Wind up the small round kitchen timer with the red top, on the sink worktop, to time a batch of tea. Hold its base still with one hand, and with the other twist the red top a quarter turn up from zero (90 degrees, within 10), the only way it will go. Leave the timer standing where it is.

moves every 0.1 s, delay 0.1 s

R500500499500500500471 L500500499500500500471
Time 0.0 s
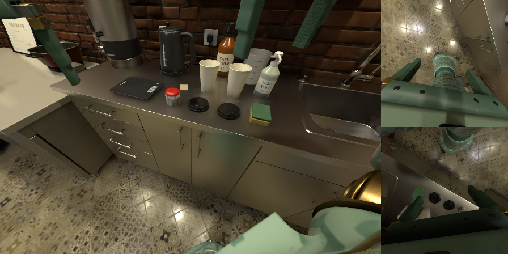C546 R531514302500600500409500458110e595492301 L438524294500600501591500542110e398491238

R496500505500505500500 L503500504503503498500
R490501514500512500500 L507501512507507495500
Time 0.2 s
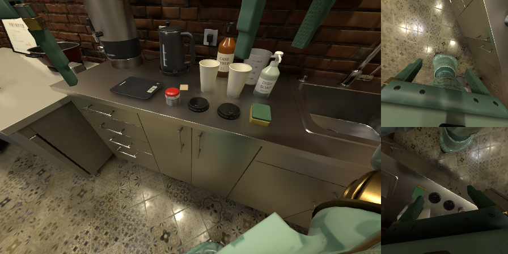C546 R531514302500600500409500458090e595492301 L438525294500600501591500542087e398491238

R482504525500520500500 L512507521512511493500
R474508535500525500500 L515515528517515491500
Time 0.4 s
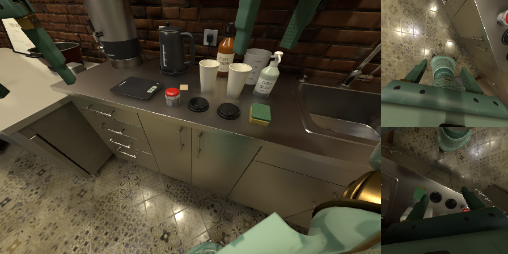C546 R528514306500600500405500468081e593492303 L440525297504600507593493536081e397493238

R470512540500527500500 L518522533520517490500
R469514541501526500500 L518527534520517491500
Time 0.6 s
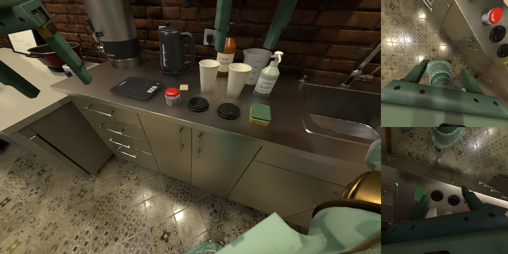C546 R522516313500600499401500487081e588492305 L444529303512597519596484524081e394498240

R470516541501524500500 L519530534520516492500
R471518540501523500500 L519531532520514494500
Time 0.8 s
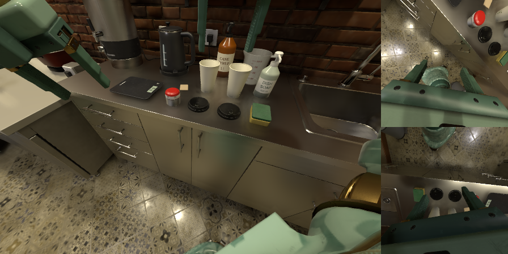C546 R516519322501600500400501505081e583493309 L448535311521593530597476509081e391505243

R471520540501523500500 L518533532520513495500
R472520539501522501500 L517533531520512495500
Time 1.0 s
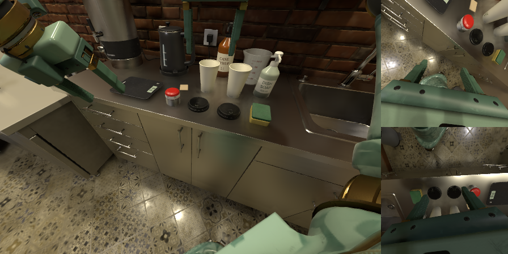C546 R509523330501600499402501522081e576494313 L451541318527587540596472496081e389513245

R472522539501521501500 L517533530520512496500
R472524539501522500500 L517534530520511497500
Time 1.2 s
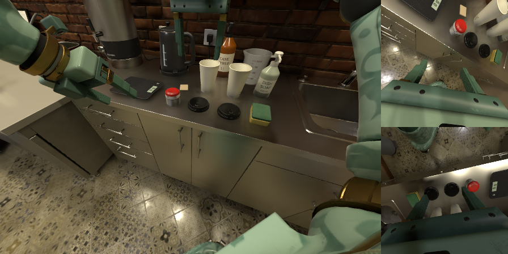C546 R504527338500600499407501537081e570496316 L455548324534580549594470483081e387521247

R473526538501523500500 L518533530520510497500
R473528536501523500500 L518533530520510498500
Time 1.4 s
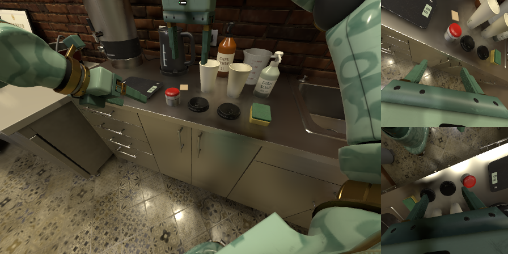C546 R498532346501600499414501551081e562499318 L458556330539572557592472472081e387529249

R474530535502524501500 L519531531522509499500
R476532534502526501500 L519530532523509499500
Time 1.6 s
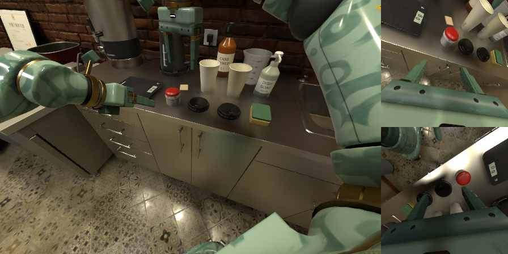C546 R492538354501600499424501565081e555502320 L462562337545563563589475462081e387537250

R479536530501528500500 L520527533524508499500e513539508
R481540525501529500500 L521525534526507500500e516531511
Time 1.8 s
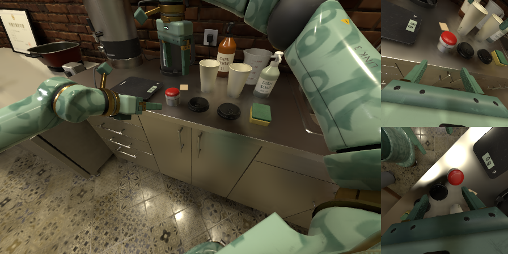C546 R487545361500600499438501578081e547507322 L466568344549552570586482453081e389545252

R487536517501526501500 L520518529524506500500e516525510
R493529510501521501500 L517512522520505500500
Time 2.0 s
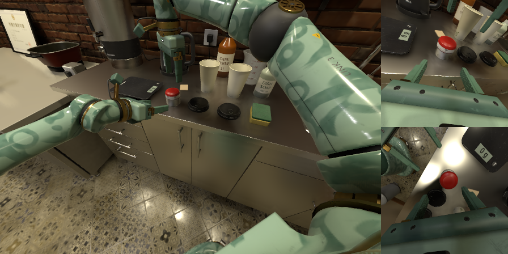C546 R483554366501600499455501589081e541512323 L470573351553539575584491446081e393552254

R498516504501513501500 L510505513513503500500
R499506500501506500500
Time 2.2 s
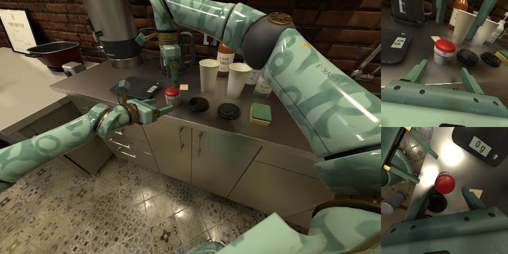C546 R482559367500600499467501595081e539516324 L473575355556529578582498442081e396556256

R500501499
hold
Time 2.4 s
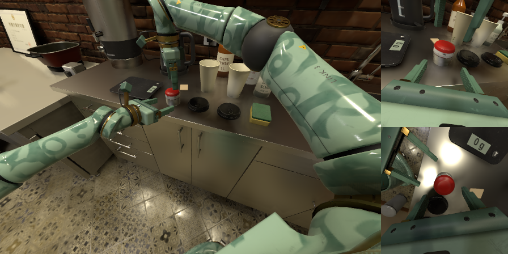C546 R482560367500600500470500596081e539518324 L474575356556527578581500442081e397559257

hold
L501499500
hold
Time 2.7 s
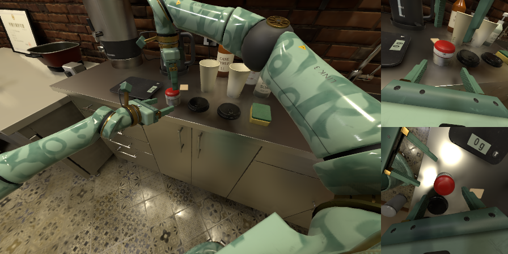C546 R482560367500600500470500595081e539518324 L474575356556527578582500442081e397559256

R501498498
hold
hold
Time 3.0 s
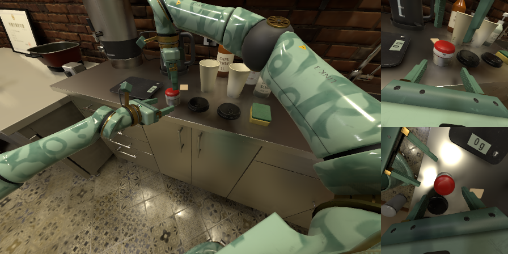C546 R482560367500600500470500595081e539518324 L474575356556527578582500442081e397559257

hold
R498506499 L502497508
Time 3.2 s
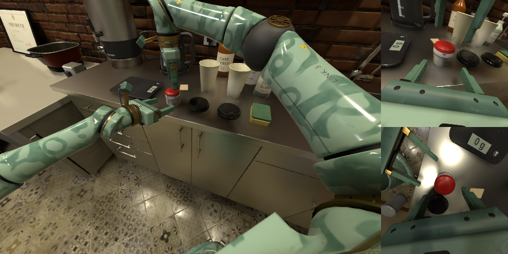C546 R482560367500600500470500595081e539518324 L474575356556527578582500442081e397559257

R496513499 L504496517500499501500
R497519500e500515504 L510501522e517488517
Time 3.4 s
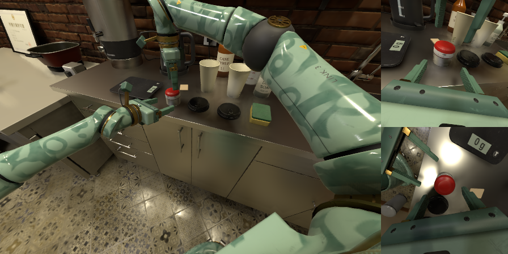C546 R482561367500600500470500595081e539518324 L474575357556527578582499442081e398558258

R498521500 L515508523e522490519
R500519499 L516510522e524494518
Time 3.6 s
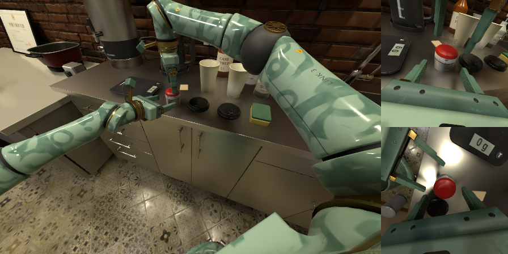C546 R481565367500600500470500595081e539521325 L476575362555528579582500443081e401556261

R500516499 L513507519
R500511499 L510505514
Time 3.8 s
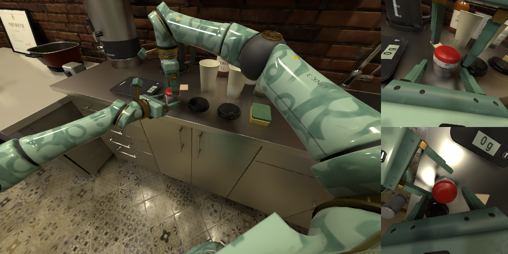C546 R481569367500600500470500595081e540524326 L479577366555528579582500443081e406554265

R500508499 L507503510
R500504499
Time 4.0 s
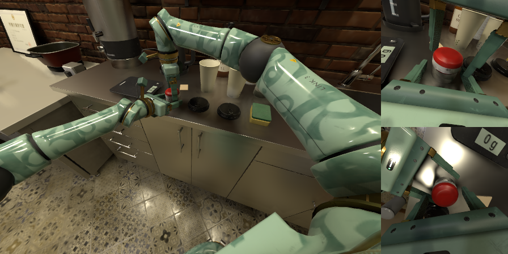C546 R481572367500600500470500595081e540525326 L481578370555528579582500443081e410553268

L501500501
hold
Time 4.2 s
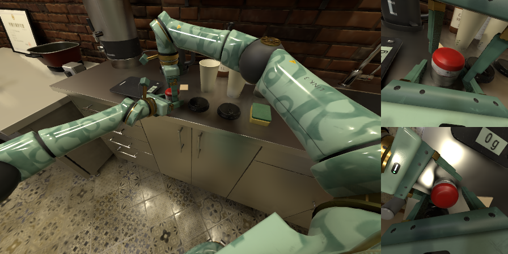C546 R481573367500600500470500595080e540526326 L482579371555528579582501443081e412553268

hold
R500500499500500501460 L501498500500500500460
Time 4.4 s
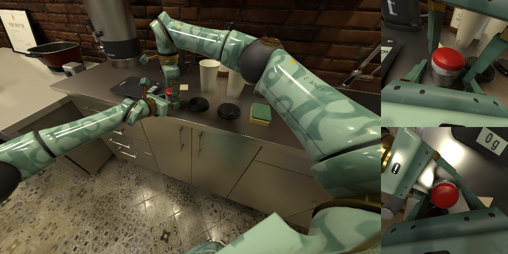C546 R481573367500600500470500595080e540526326 L482579371555528579582501442081e412553268

R500500499500500501460 L501498500500500500460
R501501498499500500460 L497498501500499500460
